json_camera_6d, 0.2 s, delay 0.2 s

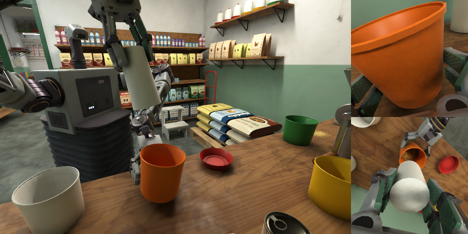R -94 -132 350, 26 95 20, 73 -33 60, 53. L -48 169 455, 35 57 -74, -91 2 -41, 109. Camera 369, -2 -95 -33
{"right": {"position": [-0.094, -0.132, 0.350], "rotation": [-0.629, 0.003, 0.777, 0.734, -0.327, 0.595], "gripper": 0.053}, "left": {"position": [-0.048, 0.169, 0.455], "rotation": [0.222, -0.819, -0.529, -0.910, 0.021, -0.414], "gripper": 0.109}}

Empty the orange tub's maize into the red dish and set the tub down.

{"right": {"position": [-0.094, -0.133, 0.351], "rotation": [-0.629, 0.004, 0.777, 0.734, -0.326, 0.596], "gripper": 0.046}, "left": {"position": [-0.018, 0.116, 0.491], "rotation": [0.676, -0.684, -0.275, -0.709, -0.501, -0.496], "gripper": 0.107}}
